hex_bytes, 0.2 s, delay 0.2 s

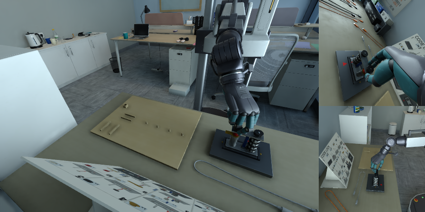R 229 333 329, -4 100 -4, 25 -3 -97, 28, tips 15 26 122, 23 69 123, 6 69 123, -9 32 78, -18 32 70. Base. Camera 443, -3 59 81, 100 6 0

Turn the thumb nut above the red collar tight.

8077FE8037D28352F6B22800800800800800800800800800800800800800800800800800800
